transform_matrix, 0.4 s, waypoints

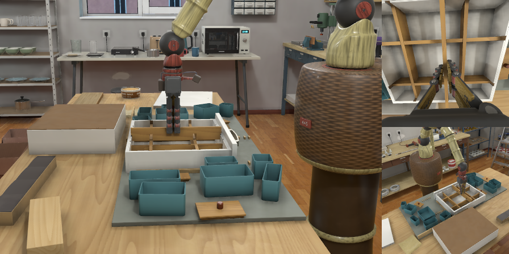R 629 -155 109, -1 -1 -100, 32 95 -1, 9. Base. Camera 1141 1201 509, -38 -89 -27, -92 39 0
matrix: -0.948 0.319 -0.010 0.629 0.319 0.948 -0.010 -0.155 0.006 -0.013 -1.000 0.109; gripper: 0.009
base: 0.000 0.000 0.000

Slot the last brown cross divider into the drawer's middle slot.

matrix: -0.948 0.319 -0.014 0.629 0.319 0.948 -0.007 -0.155 0.011 -0.011 -1.000 0.100; gripper: 0.000
base: 0.001 0.000 0.000
